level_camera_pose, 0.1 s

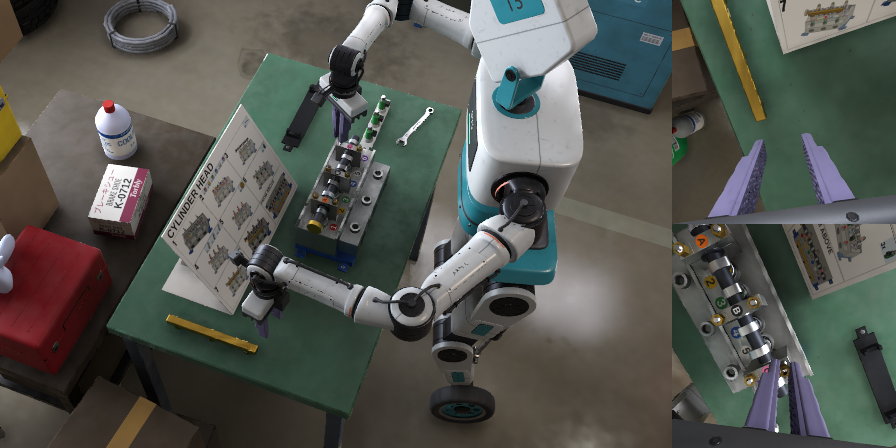R 75 1518 1291, 1 100 1, -60 0 80, 12. L -81 1596 802, 1 100 0, 50 -1 86, 45. Base. Camera 2517, 3 83 56, 100 -4 0
R519880573501600501440500580012 L480899451501600500550499586045 B500500500

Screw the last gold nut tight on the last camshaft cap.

R519881573501600501440500580000
